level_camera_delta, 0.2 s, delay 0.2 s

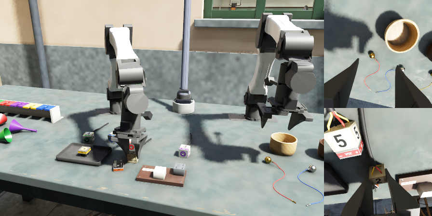R -89 424 740, -6 96 -26, 98 1 -21, 30. L 345 333 756, -2 100 0, 99 2 -14, 75. Camera 1246, 0 34 94, 100 0 0

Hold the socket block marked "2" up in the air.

R504479508501501501490
